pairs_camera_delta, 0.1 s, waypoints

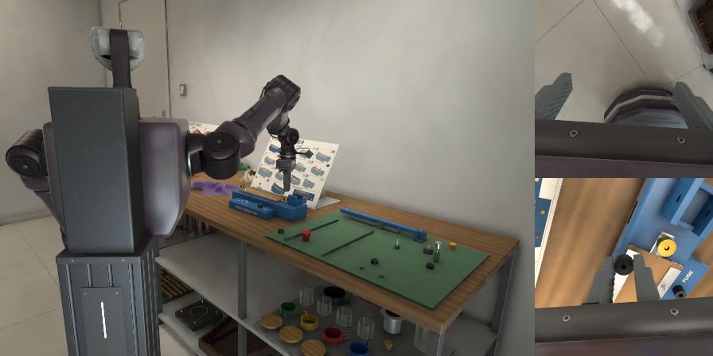R 79 39 1437, -2 97 23, -26 22 -94, 20. L -567 249 1442, -2 97 23, 100 0 7, 110. Base. Camera 1237, 2 -97 -23

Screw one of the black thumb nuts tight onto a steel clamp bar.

R: position x=+0 y=-1 z=-1 rotation rx=+0.3 ry=+0.0 rz=+0.5 grip=-20 | L: position x=+1 y=+0 z=+0 rotation rx=+0.1 ry=+0.0 rz=+0.1 | base forward=+10 left=+25 turn_left=-0.1
